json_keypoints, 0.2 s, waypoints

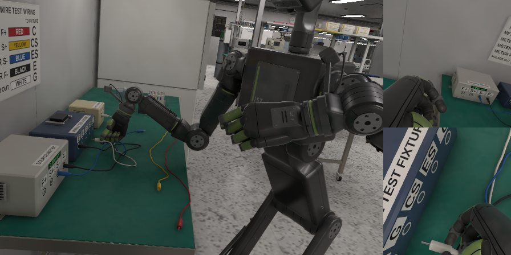R 455 -457 49, 70 36 -61, -27 -66 -70, 1, tips 17 34 106, 19 57 108, 7 45 64, -10 42 57, -22 41 51. L 420 204 334, -11 -81 -58, -98 19 -8, 14, tips 17 -27 107, 18 -67 108, 6 -44 74, -10 -40 66, -21 -39 60. Base. Camera 831 623 512, -56 -77 -31, -83 55 13
{"right": {"points": [371.1, -501.0, 122.7, 457.9, -450.1, 56.5, 452.2, -464.2, 41.6], "thumb": [17.3, 34.5, 105.9], "index": [18.6, 57.0, 108.3], "middle": [6.8, 44.7, 63.8], "ring": [-10.4, 42.5, 56.6], "little": [-21.6, 40.8, 51.4]}, "left": {"points": [433.0, 300.5, 404.1, 403.1, 207.0, 333.0, 436.2, 200.5, 335.7], "thumb": [17.3, -26.6, 106.7], "index": [17.7, -67.4, 107.6], "middle": [6.2, -43.5, 73.9], "ring": [-9.9, -40.3, 65.9], "little": [-21.4, -39.2, 59.9]}, "base": [0.0, 0.0, 0.000]}

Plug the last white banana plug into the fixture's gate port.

{"right": {"points": [382.4, -503.1, 115.5, 471.3, -458.0, 48.0, 464.5, -470.3, 33.8], "thumb": [17.7, 39.0, 103.8], "index": [19.5, 52.8, 105.6], "middle": [6.8, 44.8, 63.8], "ring": [-10.6, 42.8, 56.4], "little": [-21.2, 40.8, 51.4]}, "left": {"points": [433.1, 300.6, 403.9, 403.2, 207.1, 332.9, 436.3, 200.5, 335.7], "index": [17.7, -67.5, 107.7], "middle": [6.1, -43.5, 74.0], "ring": [-9.9, -40.4, 66.0], "little": [-21.1, -39.2, 60.0]}, "base": [0.1, 0.0, 0.000]}
